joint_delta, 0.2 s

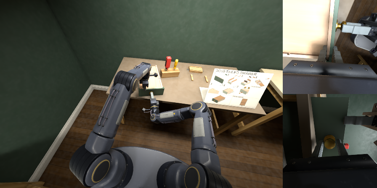R joints 13 96 27 85 155 75 -140, 633 20 848, 97 25 0, -2 10 100, 39. L joints -18 74 -22 43 1 67 115, 657 90 898, 0 0 -100, -97 -25 0, 18. Torso joints 574. Base. Camera 50 13 1582, 62 11 -78, 17 -99 0

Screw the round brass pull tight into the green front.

R501502501499499500503461 L501501501497500504499482 B500500500
